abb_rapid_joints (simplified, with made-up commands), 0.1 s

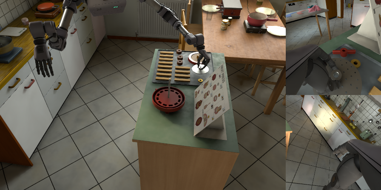R joints 41 28 99 29 -102 4, 592 -425 1182, 0 0 -100, 100 0 0, 96, tips 15 -12 123, 26 105 124, 5 106 125, -16 106 122, -40 102 103. L joints -3 49 72 56 -35 37, 458 622 863, 26 -39 -88, -72 -68 9, 12, tips 12 -26 124, 22 -59 125, 5 -45 62, -12 -43 56, -28 -40 51. Torso joints 784. Base. Camera 1757 -192 1929, -71 18 -67, 27 96 -3
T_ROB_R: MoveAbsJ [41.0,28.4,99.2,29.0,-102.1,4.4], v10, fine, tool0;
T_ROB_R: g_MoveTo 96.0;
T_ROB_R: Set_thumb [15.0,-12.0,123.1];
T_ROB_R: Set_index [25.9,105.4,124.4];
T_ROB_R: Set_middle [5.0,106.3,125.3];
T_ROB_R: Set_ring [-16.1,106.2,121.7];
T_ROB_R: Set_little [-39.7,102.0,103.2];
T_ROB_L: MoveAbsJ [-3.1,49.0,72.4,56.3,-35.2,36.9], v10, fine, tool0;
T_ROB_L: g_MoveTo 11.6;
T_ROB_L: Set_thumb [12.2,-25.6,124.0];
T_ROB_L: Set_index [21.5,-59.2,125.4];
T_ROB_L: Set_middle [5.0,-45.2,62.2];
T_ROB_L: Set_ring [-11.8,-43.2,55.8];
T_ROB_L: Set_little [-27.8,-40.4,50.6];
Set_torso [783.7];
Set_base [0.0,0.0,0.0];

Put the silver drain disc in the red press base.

T_ROB_R: MoveAbsJ [41.1,28.4,99.1,29.0,-102.1,4.4], v10, fine, tool0;
T_ROB_L: MoveAbsJ [-2.8,48.1,75.5,51.8,-37.1,41.5], v200, fine, tool0;
T_ROB_L: g_MoveTo 0.0;
T_ROB_L: Set_thumb [18.5,-50.1,116.7];
T_ROB_L: Set_index [19.5,-35.6,114.1];
T_ROB_L: Set_middle [5.0,-45.2,62.1];
T_ROB_L: Set_ring [-11.7,-42.9,55.7];
T_ROB_L: Set_little [-27.5,-40.2,50.7];
Set_base [0.0,0.2,0.0];
